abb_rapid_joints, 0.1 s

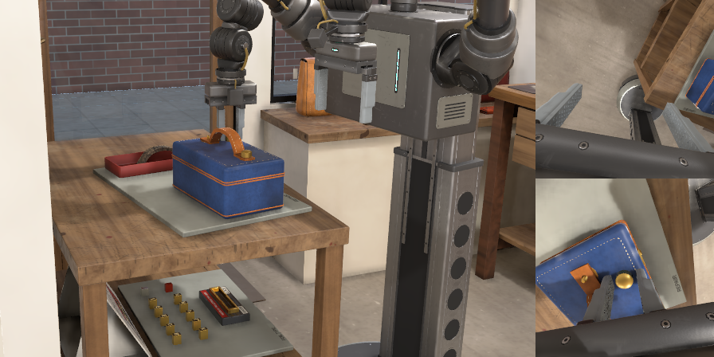R joints 129 14 -127 119 -49 21 -64, 450 -130 142, 0 0 -100, -96 27 0, 31. L joints 143 32 -131 100 -75 41 148, 505 311 292, 0 0 -100, 0 -100 0, 110. Torso joints 707. Base. Camera 1415 1323 586, -57 -77 -30, -81 59 2
T_ROB_R: MoveAbsJ [128.8,13.6,-127.3,118.9,-49.3,21.3,-63.6], vmax, fine, tool0;
T_ROB_R: g_MoveTo 31.2;
T_ROB_L: MoveAbsJ [142.7,31.7,-131.2,100.1,-74.5,40.7,147.8], vmax, fine, tool0;
T_ROB_L: g_MoveTo 110.0;
Set_torso [706.8];
Set_base [0.0,0.0,0.0];

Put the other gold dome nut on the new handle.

T_ROB_R: MoveAbsJ [128.8,13.6,-127.3,118.8,-49.3,21.3,-63.6], vmax, fine, tool0;
T_ROB_R: g_MoveTo 14.2;
